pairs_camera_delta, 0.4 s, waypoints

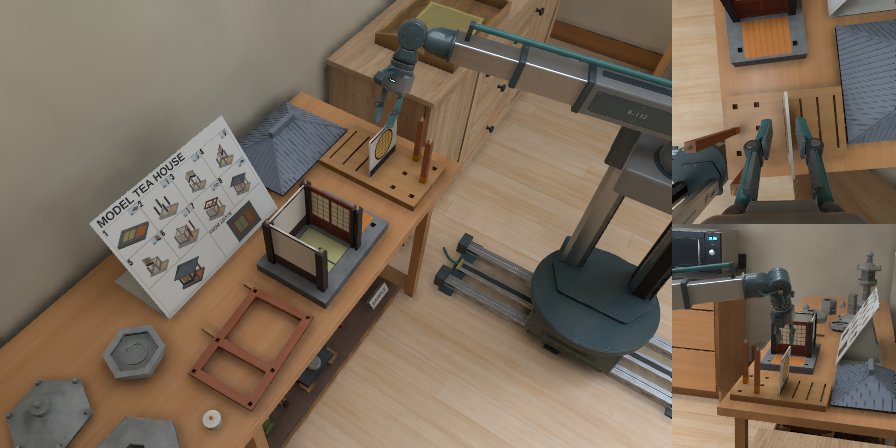R 129 -279 1489, -27 83 48, -79 -48 39, 30. Base. Camera 1182, 0 -63 -78

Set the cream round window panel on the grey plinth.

position x=+7 y=+27 z=+52 rotation rx=+0.1 ry=-1.7 rz=-2.2
